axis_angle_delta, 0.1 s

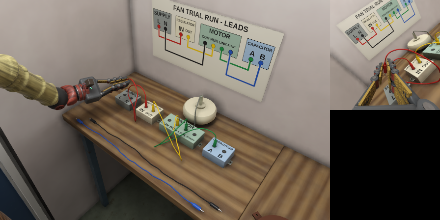R 753 319 973, 98 -15 -12, -19 -81 -55, 10. Base. Camera 264 -442 1597, 52 54 -66, 73 -69 1

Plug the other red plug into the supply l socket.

position: 0.6 1.4 -1.0; rotation: -0.97 0.01 0.26 16.2; gripper: 0.0
base: 0.0 0.0 0.0
